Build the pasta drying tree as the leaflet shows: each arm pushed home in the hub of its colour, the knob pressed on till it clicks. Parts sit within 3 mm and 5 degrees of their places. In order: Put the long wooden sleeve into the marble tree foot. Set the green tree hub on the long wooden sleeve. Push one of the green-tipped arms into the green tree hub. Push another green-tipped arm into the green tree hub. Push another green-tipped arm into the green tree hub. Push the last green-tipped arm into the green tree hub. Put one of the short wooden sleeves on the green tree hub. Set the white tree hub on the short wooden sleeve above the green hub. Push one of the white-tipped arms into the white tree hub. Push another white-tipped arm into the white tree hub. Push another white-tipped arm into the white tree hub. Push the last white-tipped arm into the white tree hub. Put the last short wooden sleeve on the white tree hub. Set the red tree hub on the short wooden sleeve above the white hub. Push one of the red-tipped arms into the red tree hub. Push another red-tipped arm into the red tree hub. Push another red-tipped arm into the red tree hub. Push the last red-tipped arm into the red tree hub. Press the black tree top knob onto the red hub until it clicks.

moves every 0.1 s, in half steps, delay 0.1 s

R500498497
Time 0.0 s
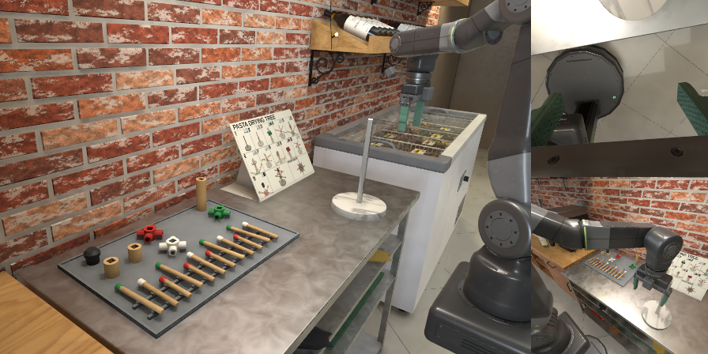C521 R612563530500600500563500578110e627480442

R500494497
R499480498e500482500
R499464498e500464500
R499456498e500456500
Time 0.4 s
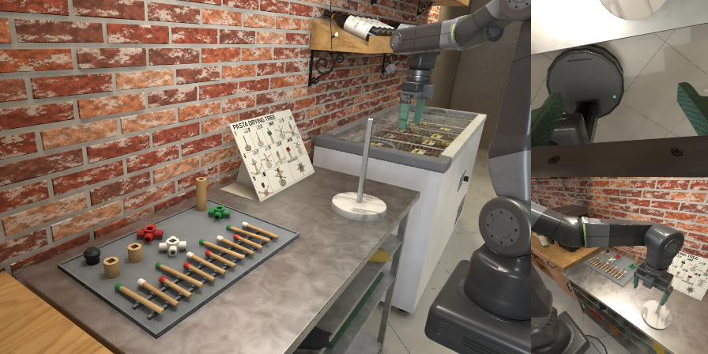C521 R612559530500600500563500578110e627476442

R500460497e500458500
R500472497e500468500
hold
hold
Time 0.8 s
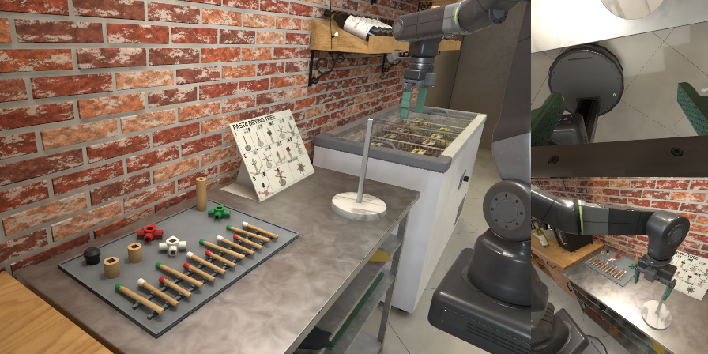C521 R612553530500600500563500578110e627470442

hold
hold
hold
B501502501
B506510503
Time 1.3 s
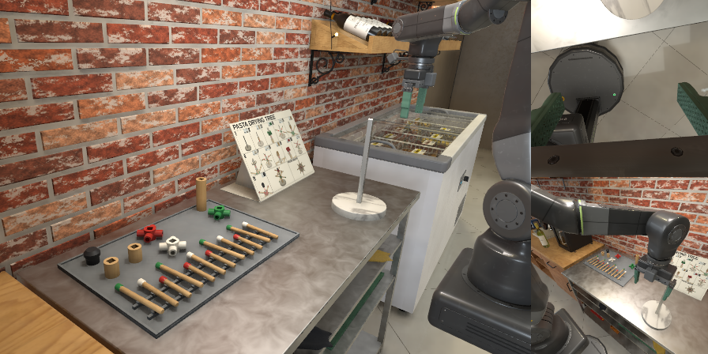C521 R612553530500600500563500578110e627470442

B513524507
B520537510
B525545512
B526546513
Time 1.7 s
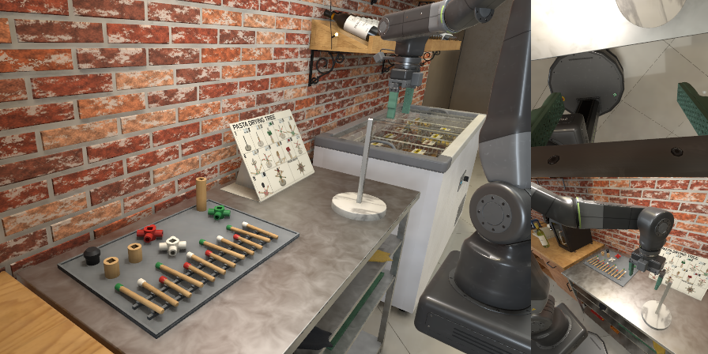C521 R593553522500600500561500579110e611470435

B523540512
B516529509
B508515504
R508498501
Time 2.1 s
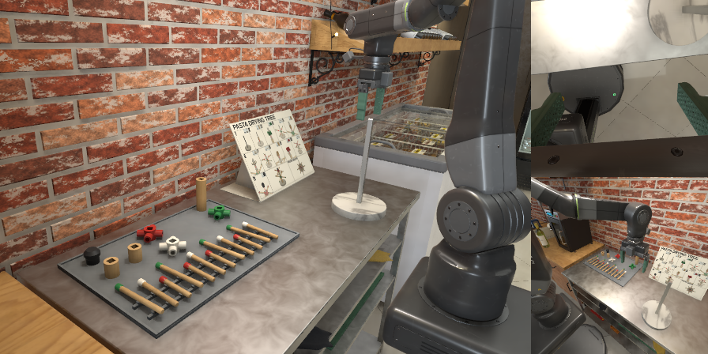C521 R576553515500600500559500581110e596470429

hold
hold
hold
hold
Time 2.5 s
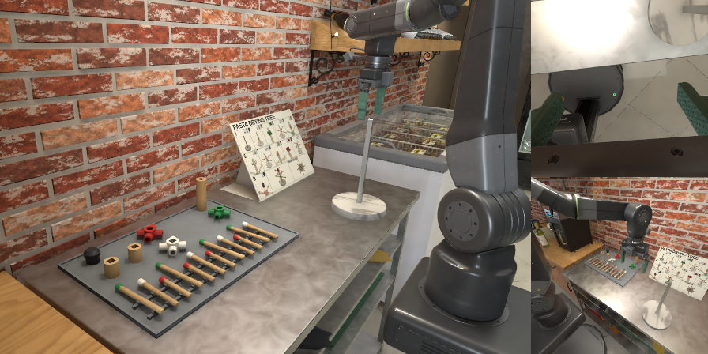C521 R577553516500600500559500581110e597470429

hold
hold
R484506502500496503460
R462516505499492506460
R432530512497486510460
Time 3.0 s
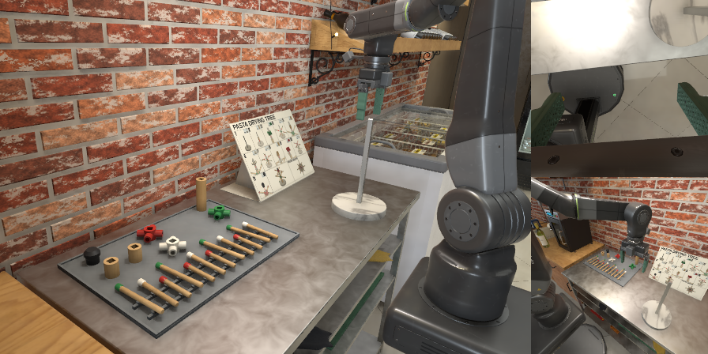C521 R576553516499600500558501581110e596470430

R411540517498480514460
R395548522497478517472
R388550522499478518500
R382552521500480520500
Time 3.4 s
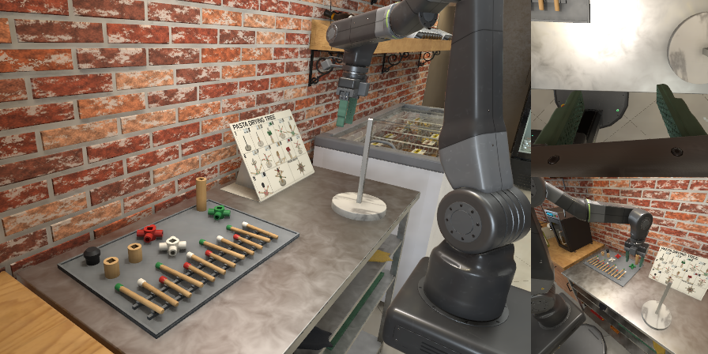C521 R558562520491600497546507588067e590473438

R382550521500480520500
R383550523502480520500
R383550523504482522500
R383550523504484522500
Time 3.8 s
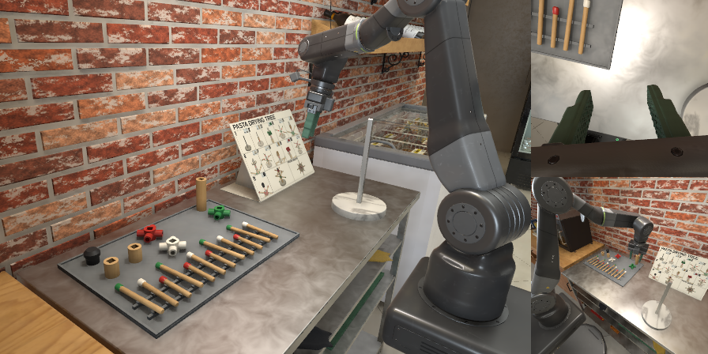C521 R533573525478597494531513594052e578479450

R383550523505484521500
R383550523508486521500
R383548523509488523500
R383548523509490523500
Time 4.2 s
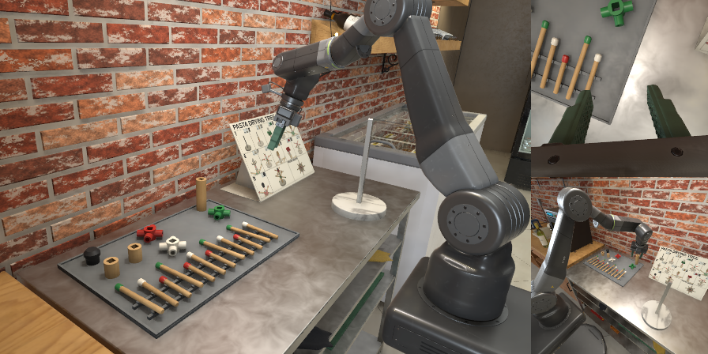C521 R507584531465593494518513597052e566489459

R382550524509490523500
R382550524509490523500
R384550525512492523500
R392548524512494523500
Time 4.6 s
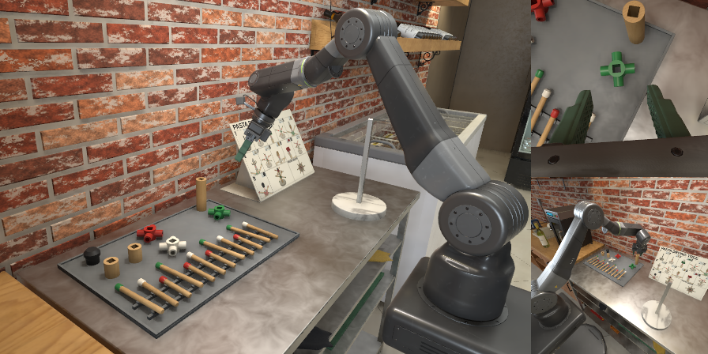C521 R482595536451587496508510599052e554501467

R399546521512496523500
R419540517511496519500
R438534513508498514500
R461524508505500511500
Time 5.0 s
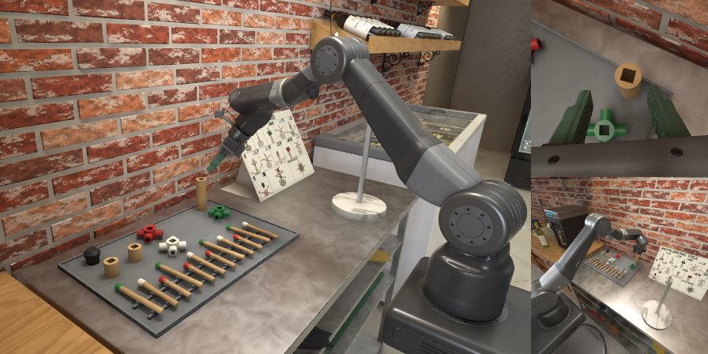C521 R461606541439579500503503600052e544515472

R479516505505500506500
R491504501
R497500500501500502500
hold
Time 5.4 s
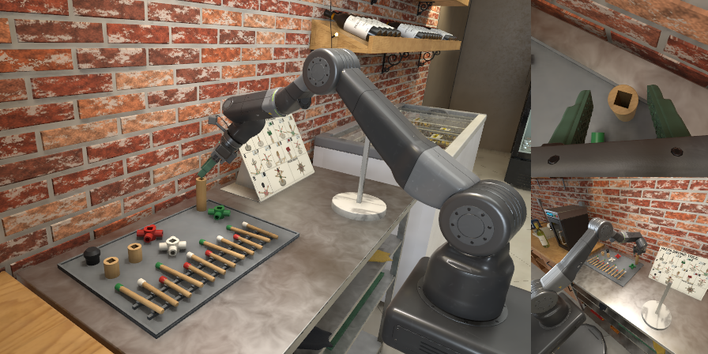C521 R455610542435576502502500600052e541520474

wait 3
R503498498
R502496496
R502496496
hold
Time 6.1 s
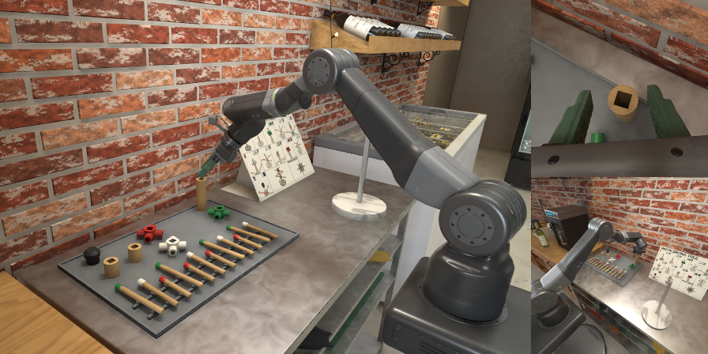C521 R455610542435576502503500600052e541520474

hold
hold
R496516501
R491536504
R490552503
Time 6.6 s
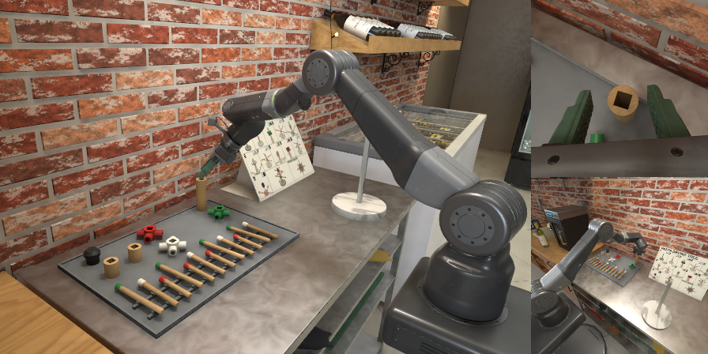C521 R454612542435576502502500600052e540520474

R494556502
R499562498
R502564499
R502560499
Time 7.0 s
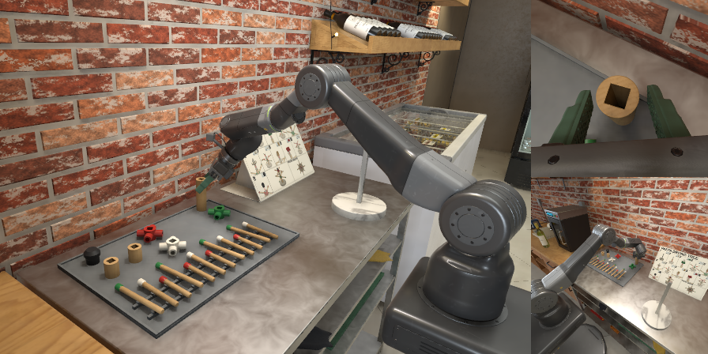C521 R453627543435576502502500600052e537530478

R502554499
R500546497
R500534497
R500520497
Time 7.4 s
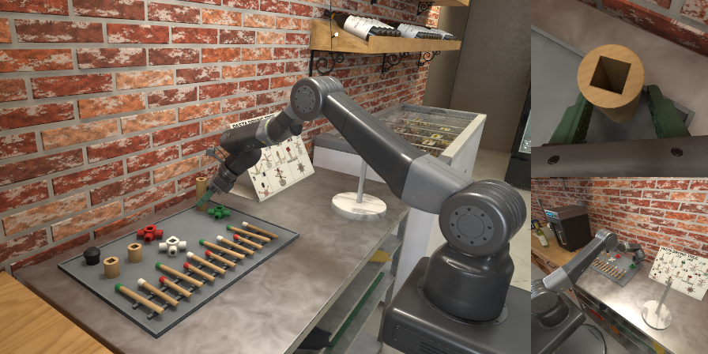C521 R453637543435576502502500600052e535536479

R502504499
hold
R503498498500500500460
R500498497500500500460
R500498497500500500460
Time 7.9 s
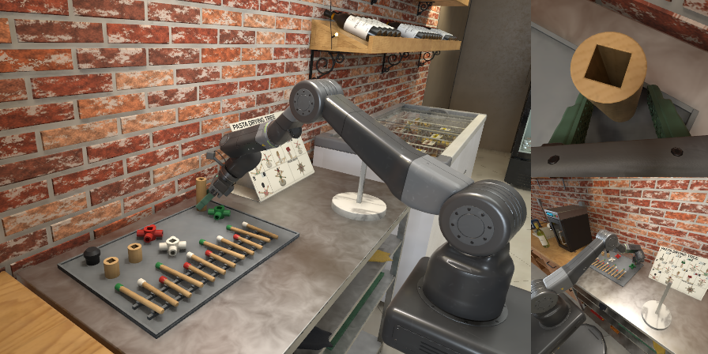C521 R453638543435576502502500600049e535537480

R500498497500500500462
R502496499
R502484499
R502470499
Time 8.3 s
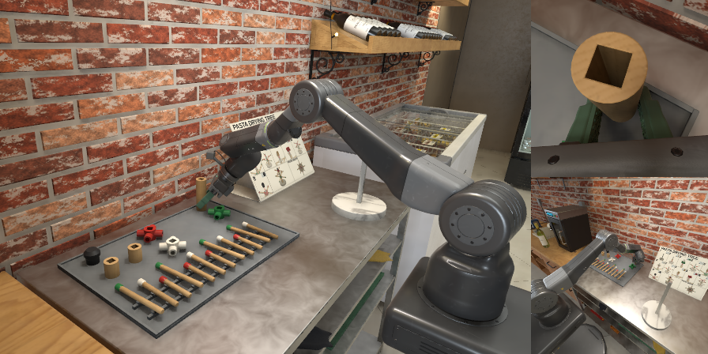C521 R453637543435576502502500600033e535537480

R500460497
R500456497
R502466499
R502476499
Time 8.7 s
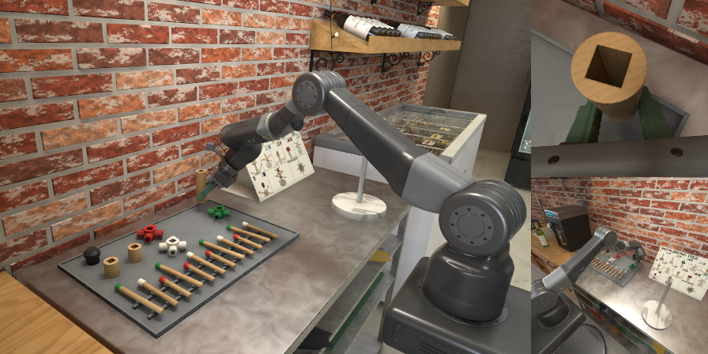C521 R453629543435576502502500600033e536532478

hold
hold
hold
R514484499498500501500
R531468502496498501500
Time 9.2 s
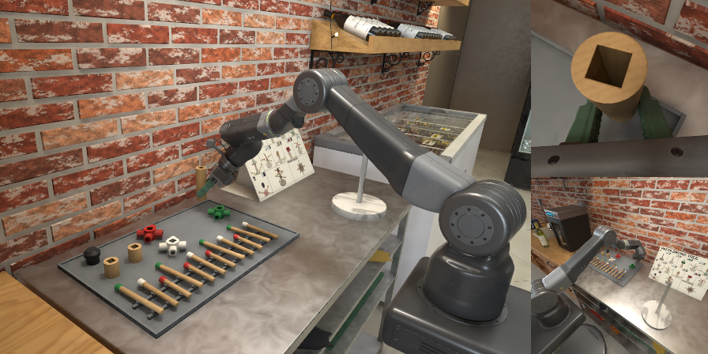C521 R453628543435576502502500600033e536531478

R556448506493498500500
R577438508489498498500
R595430508489498498500
R603428509489498498500
